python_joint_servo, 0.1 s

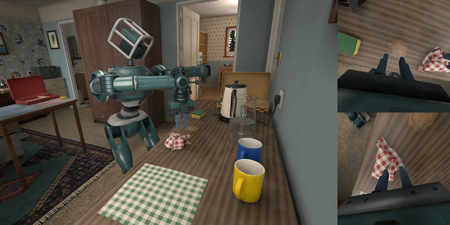R joints 100 13 -96 73 -80 89 83, 522 -30 85, 1 0 -100, 39 92 0, 30. L joints 99 36 -87 118 85 -98 105, 422 125 110, 25 12 -96, 41 -91 0, 31. Torso joints 320. Base. Camera 1073 -568 413, -73 61 -32, 65 76 -4
right.servo_j([1.746, 0.226, -1.683, 1.282, -1.396, 1.549, 1.446])
right.gripper.move(0.030)
left.servo_j([1.730, 0.628, -1.524, 2.052, 1.478, -1.712, 1.831])
left.gripper.move(0.031)
torso.move(0.320)
base.move(0.000, 0.000, 0.000)

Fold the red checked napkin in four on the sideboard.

right.servo_j([1.744, 0.219, -1.693, 1.283, -1.395, 1.539, 1.610])
